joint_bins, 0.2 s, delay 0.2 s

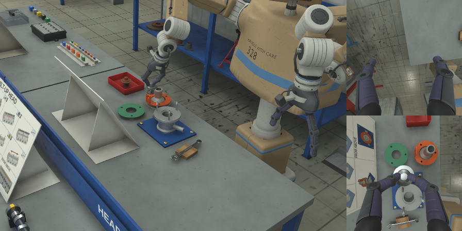R joints 118 12 -132 99 -76 15 -17, 404 -302 191, 3 -41 -91, -100 -6 0, 12, tips 0 -15 145, 0 13 146. L joints -24 146 24 89 -76 50 -149, 372 428 382, 0 0 -100, 0 -100 0, 126, tips 0 75 146, 0 -74 147. Torso joints 604. Base. Camera 1099 991 961, -45 -72 -53, -87 50 6

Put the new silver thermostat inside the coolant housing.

127 106 125 120 138 142 153 1 128 128 128 128 128 128 128 129 128 127 128 129 127 255 128 128 128 128 128 128 127 128 128 128
